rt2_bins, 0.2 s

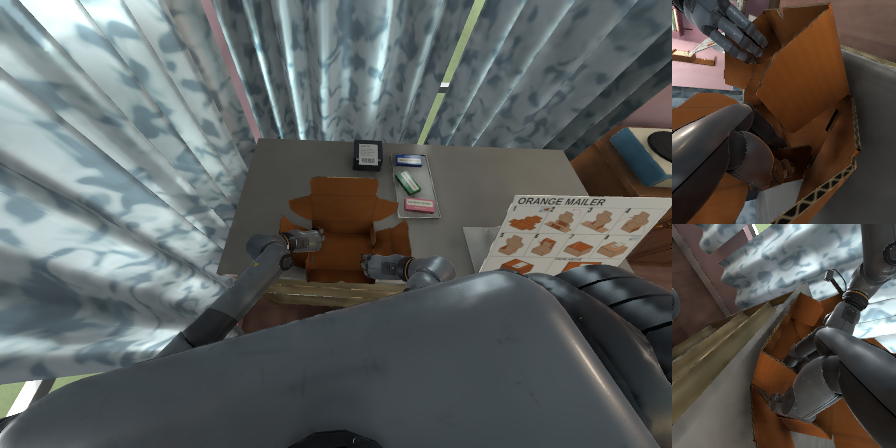R 291 -191 838, 46 -12 -88, 25 97 0, 20, tips 17 28 124, 25 64 125, 6 65 125, -14 66 121. L 444 -17 822, 61 -18 -77, 29 96 0, 0, tips 16 -40 122, 24 -53 125, 6 -53 123, -13 -52 120. Base. Head -14 62. Camera 108 -15 1528, 46 -11 -88, -24 -97 0

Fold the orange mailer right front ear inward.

0 128 128 128 128 128 128 227 128 131 128 128 124 128 128 124 128 128 125 128 128 128 128 128 128 128 254 128 128 128 128 128 128 128 128 128 128 128 128 128 128 128 128 128
